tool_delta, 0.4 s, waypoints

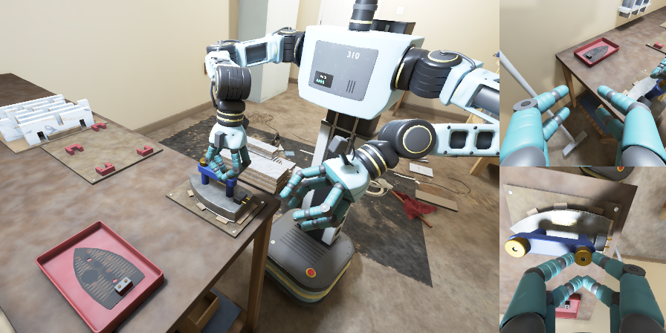R -40 366 497, -5 99 -11, 90 0 -43, 19, tips 18 -17 130, 19 19 130, -19 5 126, -19 -6 126. L 104 312 325, -79 57 -22, -27 0 96, 39, tips 19 28 131, 19 -28 131, -19 -28 131, -19 28 131. Base. Camera 491, 3 57 82, 100 -5 0

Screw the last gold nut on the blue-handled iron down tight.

R508485499514500616485t500515494i500476489m500490495r500509495 L500500501500500500501i500500500m500500499r500500500 B500501500
